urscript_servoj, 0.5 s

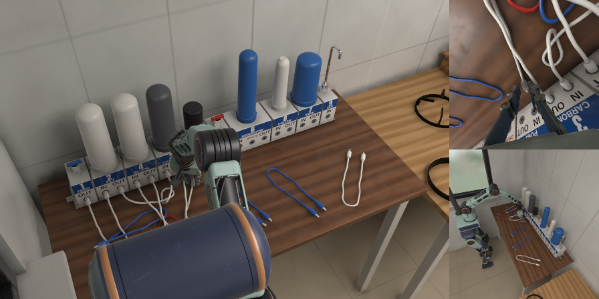R joints 13 54 11 84 -35 30 53, 668 -103 42, 25 -16 -95, 54 84 0, 22. Torso joints 406. Base. Camera -308 193 1298, 62 -27 -74, -40 -92 -1
servoj([0.2300, 0.9470, 0.1953, 1.4743, -0.6025, 0.5214, 0.9300])
rq_move(214)
set_torso([0.406])
set_base([0.000, 0.000, 0.0000])

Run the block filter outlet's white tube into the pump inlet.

servoj([0.2166, 0.9840, 0.1775, 1.4603, -0.6079, 0.4944, 0.9426])
rq_move(213)
set_base([0.000, 0.000, 0.0001])
